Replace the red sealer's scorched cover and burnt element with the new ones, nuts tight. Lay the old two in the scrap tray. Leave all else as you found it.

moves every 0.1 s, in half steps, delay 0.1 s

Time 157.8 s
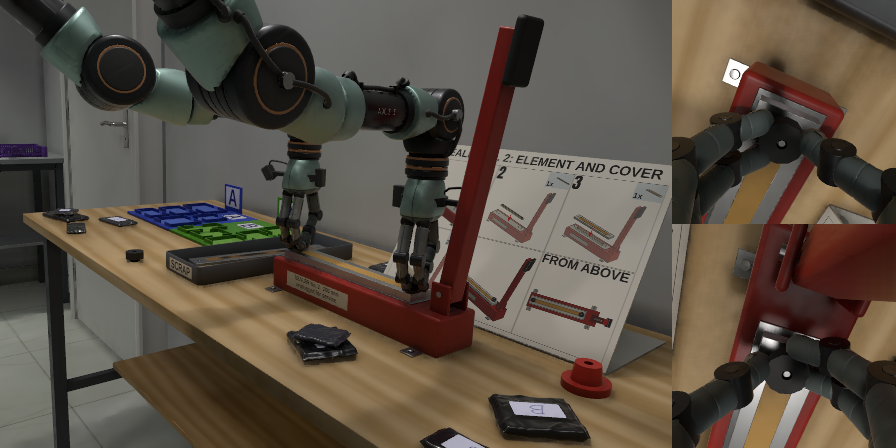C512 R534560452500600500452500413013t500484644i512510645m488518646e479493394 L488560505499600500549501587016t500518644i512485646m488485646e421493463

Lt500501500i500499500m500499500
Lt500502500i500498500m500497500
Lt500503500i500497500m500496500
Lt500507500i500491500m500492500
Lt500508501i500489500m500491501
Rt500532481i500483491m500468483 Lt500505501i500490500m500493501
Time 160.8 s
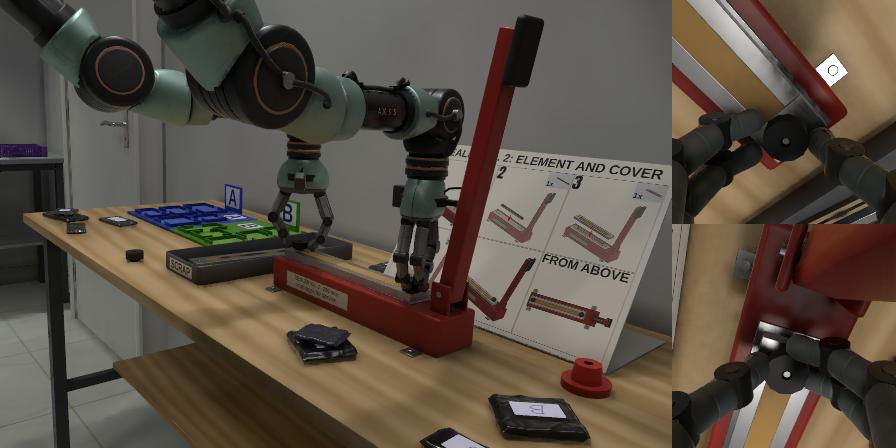C512 R534560452500600500452500413013t500484644i512510645m488518646e479493394 L488560505500600500400500508026t500523646i512480647m488480646e420493463

Li500505500m500505500
Rm500467482 Li500505500
Li500505500m500505500
Li500500499m500505500
Li500499500m500502500
Lt500486495i500510496m500509496
Rt500532482i500485493 Lt500473488i500521491m500519491
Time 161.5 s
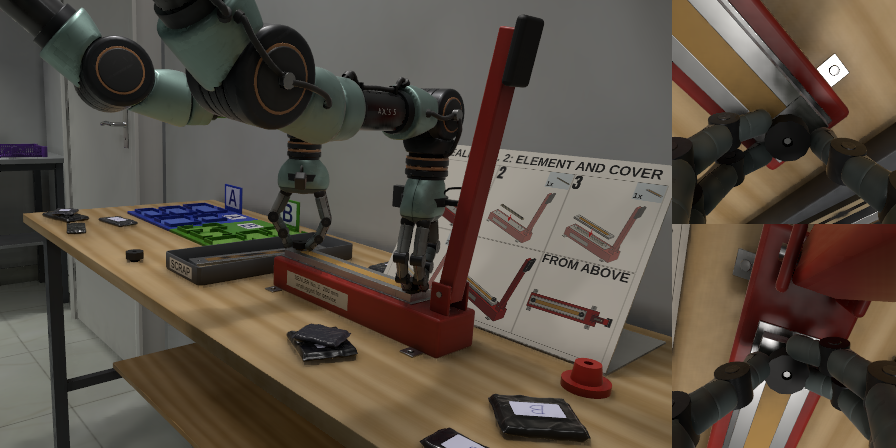C512 R534560452500600500452500413013t500484644i512510645m488518646e479493394 L489560505500600500400500508022t500524645i512484646m488486647e421493463

Lt500465481i500528486m500527486
L494496497t500471486i500523489m500522489
Lt500470485i500525488m500523488
Lt500468483i500527486m500525487
L496496496500504500500
L496496496500524500500
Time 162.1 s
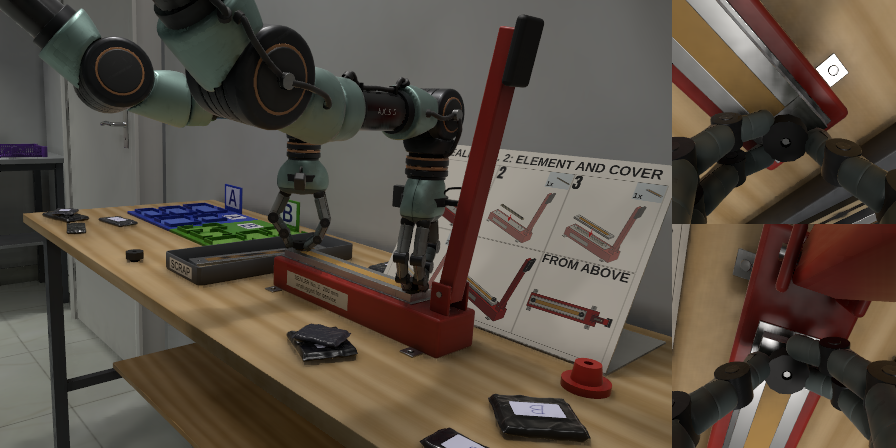C512 R534560452500600500451500413013t500484644i512510645m488518646e479493394 L488561506500600500400500508016t500520644i512486646m488488646e420493463

L496494496500546500500
L496496496500554500500
L494496495500558500500
L493496493500560500500i500530485m500521488
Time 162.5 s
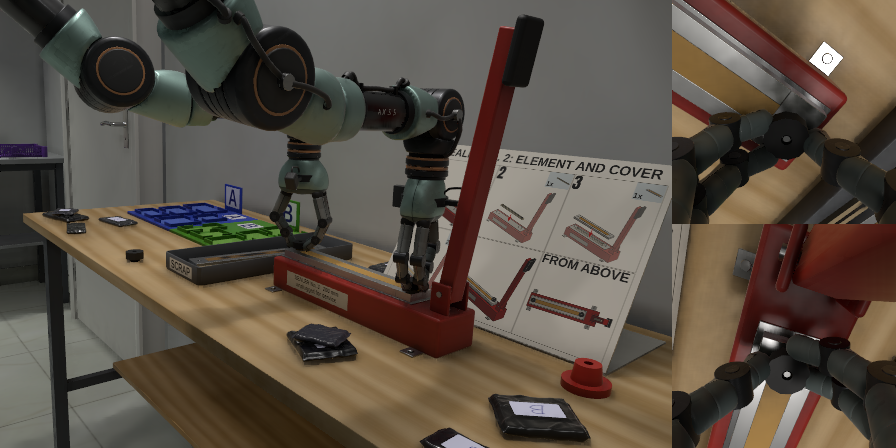C512 R534560452500600500451500413013t500484644i512510645m488518646e479494393 L489561506501600500406500533015t500520644i512485646m488490645e420493463

L493496493499556501500
L493496493499536501500i500532484m500519489
L491496495
hold
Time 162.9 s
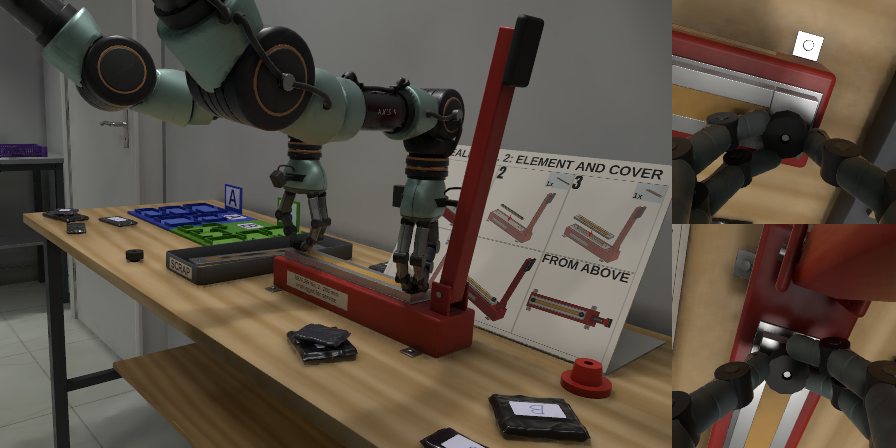C512 R534560452500600500451500413013t500484644i512510645m488518646e479494393 L489561506500600500422501563015t500520644i512484646m488492645e421493463

hold
R492496500501496501500 L496496496501498501500
R496496499501490501500t500525488i500489495m500473487 L497496497501492501500t500476489i500525489m500514493
Rt500509497i500496499m500490497 Lt500491497i500509497m500505498
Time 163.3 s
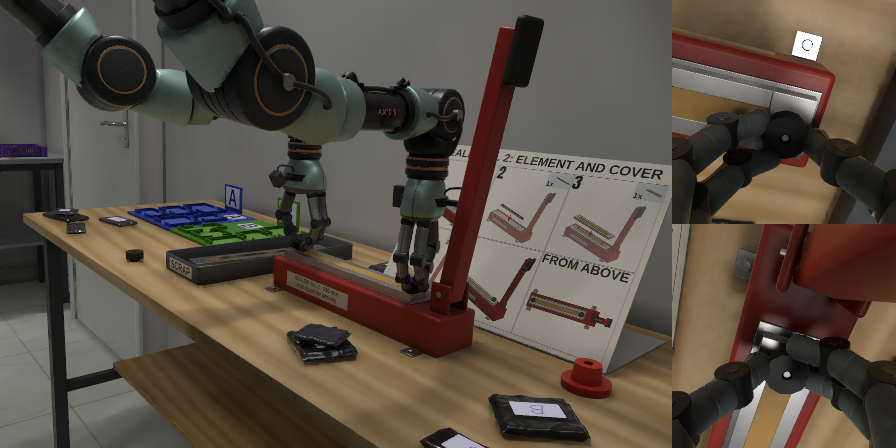C512 R534560452500600500453500412013t500484644i512510645m488518646e479493394 L489561506500600500421500562015t500520644i512484646m488492645e421492464

Rt500499500i500501500m500501500 Lt500501500i500499500m500499500
Rt500498500i500502500m500502500 L496496499t500502500i500498500m500498500
Rt500497500i500503500m500503500 Lt500503500i500497500m500497500
Rt500497500i500504500m500504500 Lt500504500i500497500m500496500
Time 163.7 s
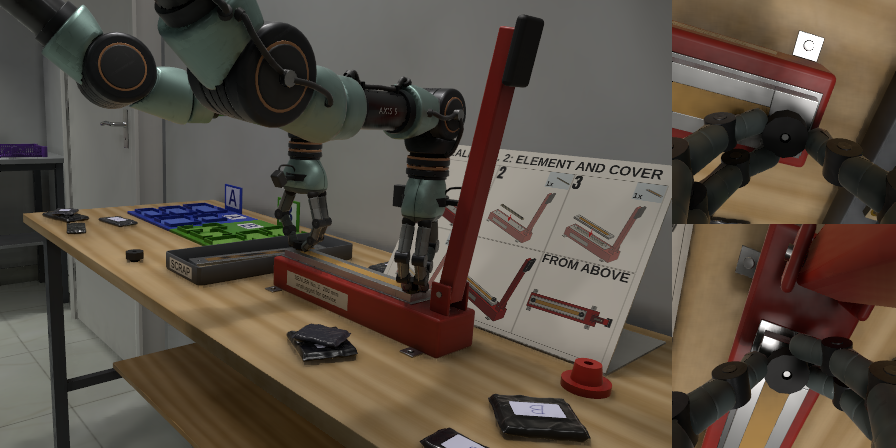C512 R534560452500600500455500411018t500481645i512512646m488520647e479493393 L489560506500600500420500561020t500522644i512481647m488489645e421492464

Rt500491500i500514500m500508500 Lt500508501i500492500m500485501
Rt500493500i500516500 Lt500505501i500492500m500483501
Ri500514500m500503500 Lt500502501i500492500
Ri500505500 Li500496500m500495500
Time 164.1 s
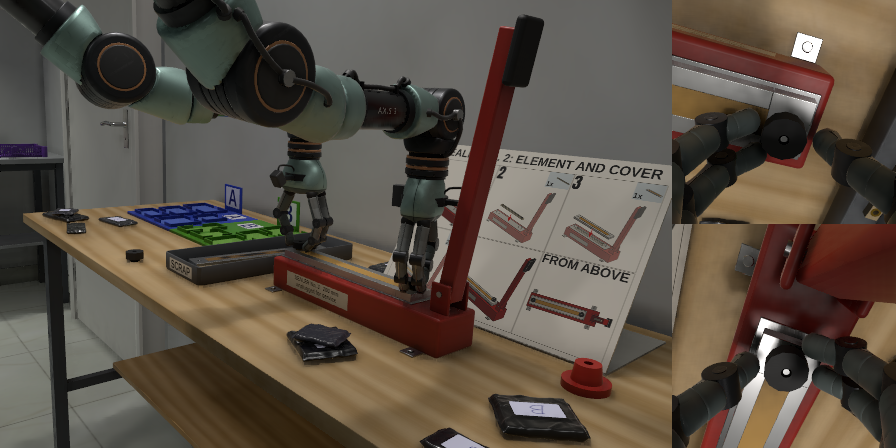C512 R534560452500600500455500411035t500474645i512525646m488527647e479493394 L488560506500600500421500561036t500528645i512474647m488476646e421492464

Ri500500501m500498500 Li500499500
Ri500498501 Li500502500m500502500
Rm500499500
Li500502500
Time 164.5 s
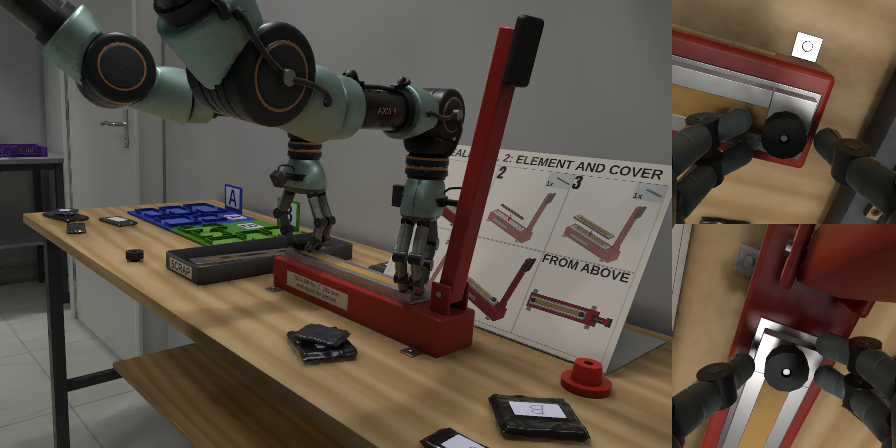C512 R534560452499600500455500411037t500473645i512527647m488526647e479493394 L489560506500600500421500561037t500527645i512473646m488473646e421492464

hold
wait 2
R499488499 L499488499
R499476499 L499476499
R497460497 L497458497
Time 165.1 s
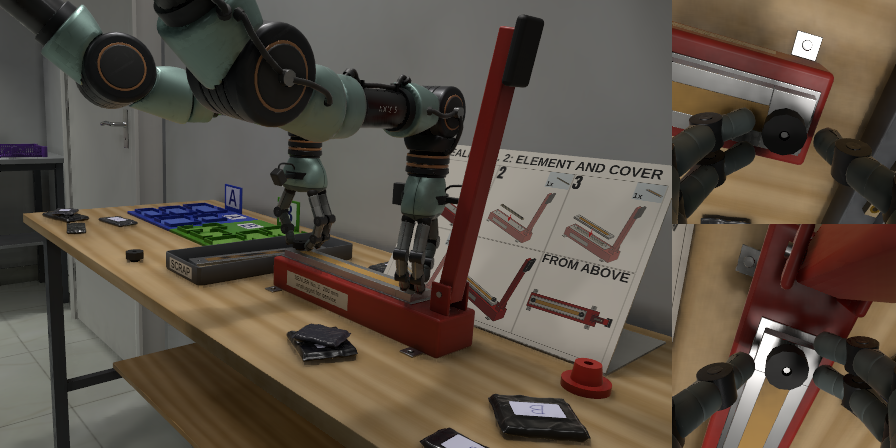C512 R534559452500600500455500411036t500473645i512526647m488526647e479493394 L489559506500600500421500561036t500527645i512474646m488474646e421492464

R497450497 L497448497
R497454497 L497456497
R499468499499492499500 L497470497500492500500
R499486499499452499500 L499486499500452500500
